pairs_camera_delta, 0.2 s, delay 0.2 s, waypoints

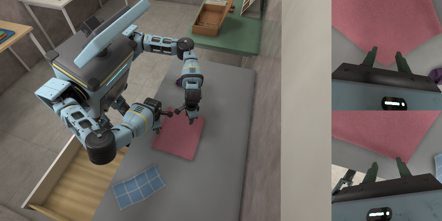R -53 99 1011, 5 57 82, 25 79 -57, 52. L 137 46 1040, 4 56 83, -26 -80 55, 52. Base. Camera 1792, -4 -57 -82

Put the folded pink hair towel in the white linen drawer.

R: position x=+24 y=-20 z=+28 rotation rx=+1.3 ry=+12.7 rz=+18.1 grip=+14 | L: position x=+18 y=+44 z=-17 rotation rx=+0.7 ry=+12.8 rz=+18.3 grip=+14 | base forward=+0 left=+0 turn_left=+0.0
